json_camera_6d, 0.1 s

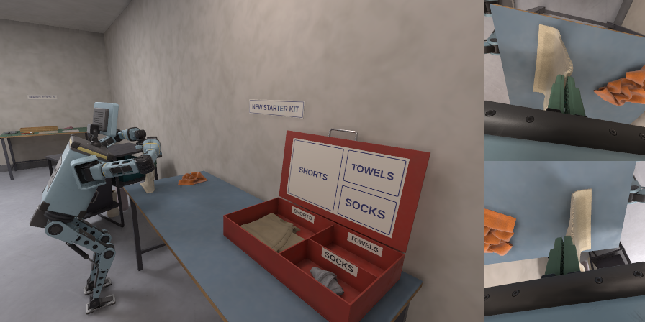R -667 35 1848, -10 86 51, -80 23 -55, 2. L -808 -20 2040, 15 97 19, 81 -23 53, 4. Base. Camera 1561, 1 -97 -26
{"right": {"position": [-0.667, 0.035, 1.848], "rotation": [0.585, 0.463, -0.666, -0.805, 0.227, -0.549], "gripper": 0.002}, "left": {"position": [-0.808, -0.020, 2.040], "rotation": [-0.561, -0.077, 0.824, 0.814, -0.232, 0.533], "gripper": 0.004}, "base": [0.000, 0.000, 0.000]}

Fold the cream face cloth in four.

{"right": {"position": [-0.655, 0.044, 1.860], "rotation": [0.580, 0.470, -0.665, -0.806, 0.210, -0.554], "gripper": 0.000}, "left": {"position": [-0.796, -0.011, 2.051], "rotation": [-0.564, -0.082, 0.822, 0.815, -0.214, 0.538], "gripper": 0.006}, "base": [0.000, 0.000, 0.000]}
